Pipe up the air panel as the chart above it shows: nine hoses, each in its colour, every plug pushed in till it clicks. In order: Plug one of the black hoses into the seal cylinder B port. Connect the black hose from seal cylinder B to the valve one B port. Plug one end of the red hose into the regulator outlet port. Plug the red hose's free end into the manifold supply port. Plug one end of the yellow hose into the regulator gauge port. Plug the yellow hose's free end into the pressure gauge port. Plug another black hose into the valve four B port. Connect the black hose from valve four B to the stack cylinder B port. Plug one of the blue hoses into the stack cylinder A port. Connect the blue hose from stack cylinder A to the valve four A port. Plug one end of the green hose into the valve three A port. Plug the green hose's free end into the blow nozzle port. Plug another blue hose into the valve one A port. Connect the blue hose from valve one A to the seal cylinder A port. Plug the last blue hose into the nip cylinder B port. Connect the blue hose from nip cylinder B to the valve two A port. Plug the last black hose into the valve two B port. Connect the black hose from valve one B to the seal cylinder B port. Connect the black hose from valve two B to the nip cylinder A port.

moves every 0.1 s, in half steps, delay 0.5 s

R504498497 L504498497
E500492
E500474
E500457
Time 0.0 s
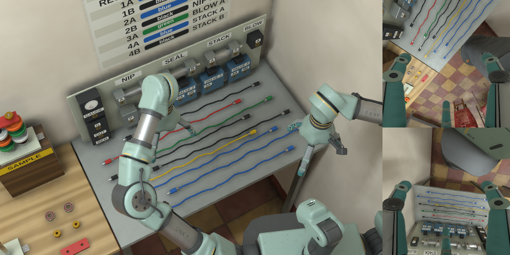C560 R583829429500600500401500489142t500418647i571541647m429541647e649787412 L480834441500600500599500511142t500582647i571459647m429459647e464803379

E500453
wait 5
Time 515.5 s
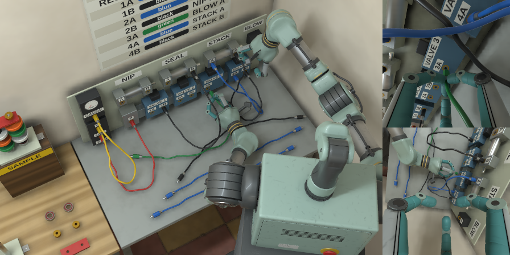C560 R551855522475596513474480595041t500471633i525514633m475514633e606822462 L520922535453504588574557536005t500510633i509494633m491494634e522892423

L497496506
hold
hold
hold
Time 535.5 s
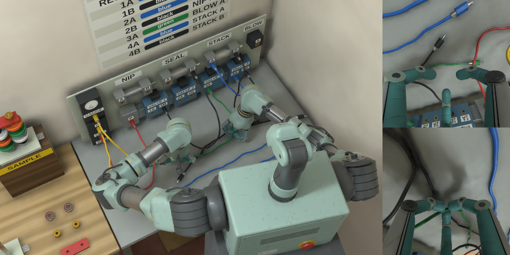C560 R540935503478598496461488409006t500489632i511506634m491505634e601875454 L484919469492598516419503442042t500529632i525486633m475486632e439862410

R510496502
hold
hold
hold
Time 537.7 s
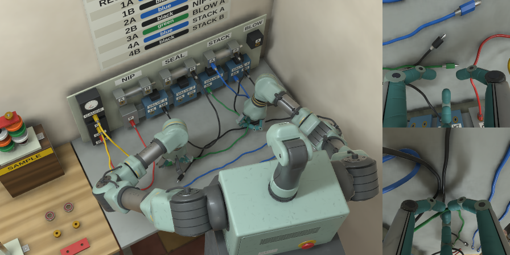C560 R552933510480597491487488402006t500489632i511506634m492505633e607870459 L481924470493599513428504430042t500529632i525486633m475486632e439864408

Rt500507495i488494491m512493491 L503506497497502497500
Rt500509494i486492489m514492489 L503516495492504492500
L502534492483506484500
L502548490478508481500
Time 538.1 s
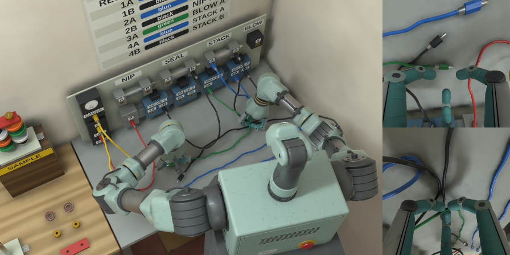C560 R554933510479597491487488402006t500489632i511506634m492505633e608870459 L479927470494599512434505425042t500529632i525486633m475486632e440865407

L502552490480508481500
L502548492485506486500
Ri485492488 L501536494492504492500
L503524497t500495500i496502500m503502500
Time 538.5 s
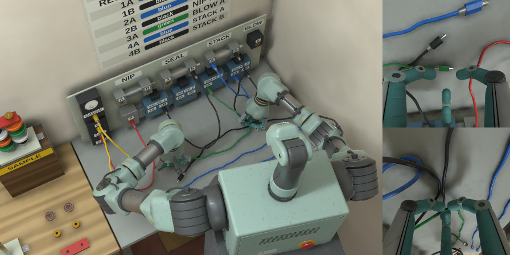C560 R554933510479597491487488402005t500489632i511505634m492505633e608870459 L479929470496599510434505425042t500529632i525486633m475486632e440865407

L502512498t500488500i490506500m510506500
L502504500500500500500t500488500i489506500m510506500
L502502502t500490500i489506500m510506500
Ri486493489m514492489 L501502504t500492500i491505500m509505500
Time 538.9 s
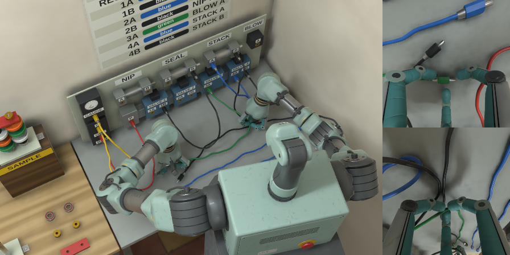C560 R554933510480597491487488402005t500489632i511505634m492505633e608870459 L479937468506600499431503428042t500529632i525486633m475486632e442866408

R502500492500502500500t500503497i492496493m507496493 L499504504t500501500i498501499m501500500
R496500489500506500500t500491500i505503497m494504498 L499506504t500502498i494502495m505502497
R487500483500512500500t500483502i513509499m485509499 L499508504t500499495i490504491m509504493
R478500477500518500500t500482501i516510500m483511500 L499506504t500496495i487506490m511505492
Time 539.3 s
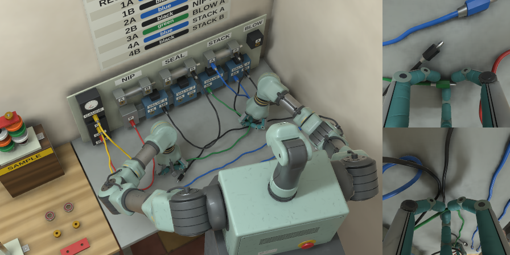C560 R554933510479597491487488402005t500489632i510505634m492505633e608870459 L480940468507600498431503428022t500518633i517490633m483491632e443868408

R471500475500522500500t500489501i512508502m485509501 L500504502
R465500472500524500500i506503501m493504501 Lt500496498i489502494m510504495
R465500472500522500500i501501500m499501500 Li491499496m509504496
R467500472500522500500
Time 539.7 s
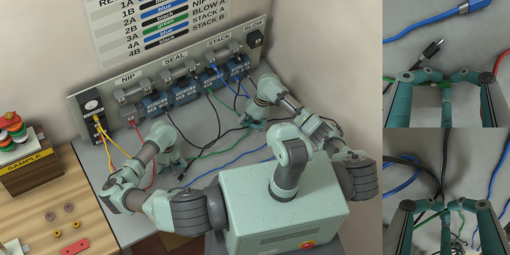C560 R554933510479597491486488402007t500488631i510505632m491504632e608870458 L479940469507600498431503428017t500516632i516493633m485492632e444868409

R473500476500518500500 L502496498i490498496m509505496
R480496481500516500500 L503490497
R488478487500518502500 L508480493i490498496e500500500
R496456491501524506500 L510468490m510506494
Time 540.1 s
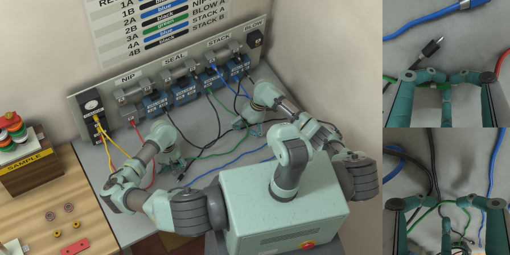C560 R549934506479598494474488404043t500471633i525514633m474515633e608873456 L479941470507600498431503428013t500515629i513498629m487493629e444868409

R502430492500534508500 L513460486m511507493
R504414491499542512500 L516458485m511507492
R505402489499548512500e529500498 L518460485502500500500i491498496
R505402489499550514500 L521462486505500503500
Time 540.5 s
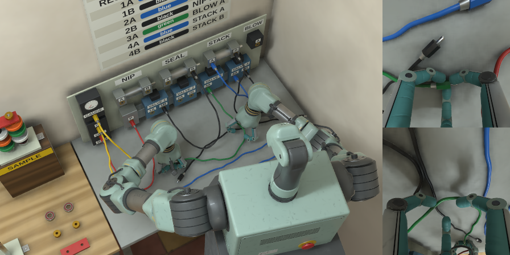C560 R544934502478598496464488407042t500471633i525514632m475515632e606875454 L479940470507600498431503428013t500515629i513497630m486493630e444868409

R504410491499546512500 L526464485507500504500t500498499
R504424493500538510500 L527466488509500504500
R503448495501524506500 L525472489507500504500
L518480492505500503500i491498496
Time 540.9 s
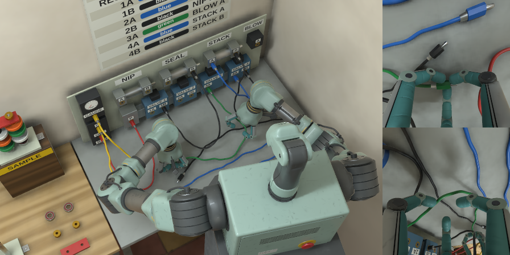C560 R544924502474596501448486416042t500471633i525514632m475515632e610876453 L481935468507600498431503428013t500514629i512497630m485493631e443867409

L511488494
Lm512507491
hold
L502496498i491497496
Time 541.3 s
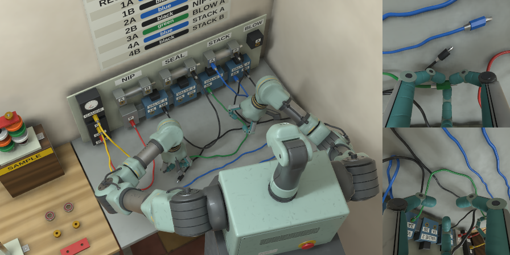C560 R544910500468594508430482431042t500471633i525514632m475515632e615875453 L485929466505600502431505428013t500515629i512497630m485494631e441866408

hold
hold
R497490497503504503500t500506499i496497500m504497500 L505494497502500500500i491497497
R491480496507508506500 L509490496504502501500
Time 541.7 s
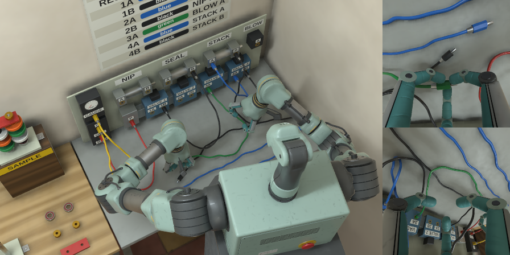C560 R544908500468594509428482433042t500471633i525514632m475515632e616875453 L487928465504600503430505428013t500515629i512496630m485494631e441865408

R481466494514514513500 L515486495507504504500
R473452492519518516500t500500499i499499500m501500500 L524480493509506504500
R466440488524524522500t500502498i495497497m505498497e486524472 L530474492511506505500
R460430487527528524500t500498500i499500500m501500500e477528466 L534470493511508505500
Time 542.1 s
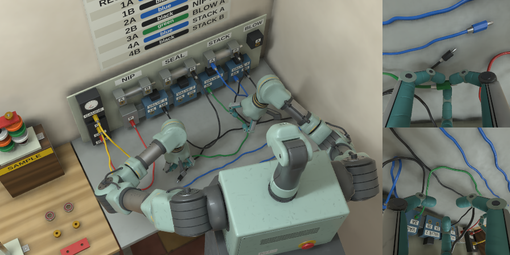C560 R544908500468594509428482433042t500471633i525514632m475515632e616875453 L487928465504600503430505428013t500515629i512496630m485494631e441865408

R456426486531530527500t500503499i494497497m506497497 L536468494513508505500i492497497
R454424488533532528500t500501502i501501502m499500502 L538468496513510505500
R452424487533532528500t500503500i497498499m503498499 L536464502513514505500
R452426487533532528500t500500501i503502502m498501502 L535460510514518503500
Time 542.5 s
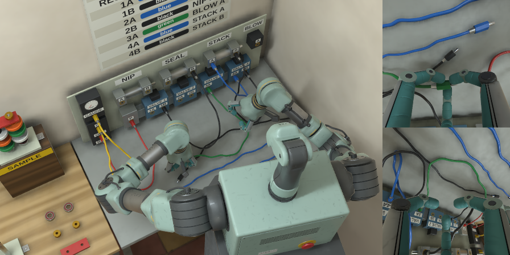C560 R542904500464592517425482436032t500476632i521512632m479512632e616876452 L488926465503600506429506430013t500515629i512496631m485494631e441865408

R456428486529530529500i502501501 L531456517514522503500m512507490
R465434484524528530500 L529452525514526501500
R478444481513522534500 L528450531514528501500
R493456478502516537500 L530448533515530499500
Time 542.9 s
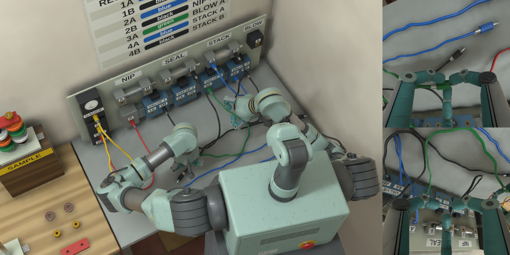C560 R534891499455580540417480447026t500478632i518510631m482511631e612881446 L494921465500599514425510434013t500515629i512496631m485494631e442866409

R507468477491510541500 L529448535513530499500t500498500
R518478473482506543500 L529446535513530499500e509490524
R526484473478504544500 L529446535513530499500
R529486471476502546500 L529448535515530499500
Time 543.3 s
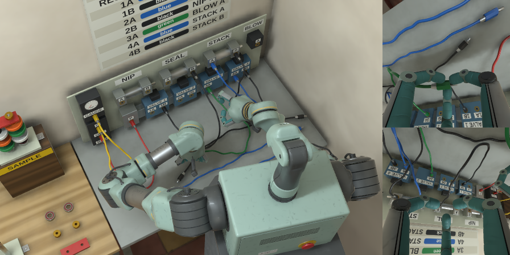C560 R526880498452565559413474458029t500478632i519511632m481511632e604885440 L499915468501598521418513445013t500515629i512496631m485494630e443865412

R529486471476502546500e544518456 L527448535515530499500
R527488469476502546500 L527448537515532499500i493496498
R527488471476502546500 L527446535515532499500
R525488471475502548500 L527448535515532499500
